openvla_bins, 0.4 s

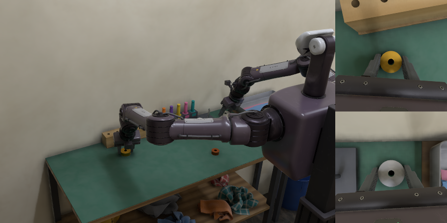R 304 7 2109, -28 62 74, 81 -26 52, 55. L -187 170 1777, -14 59 79, 96 -10 24, 44. Base. Camera 1038, 4 -87 -49

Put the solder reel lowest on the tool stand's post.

129 124 126 128 128 128 116 128 125 126 128 128 128 92 128 128 128
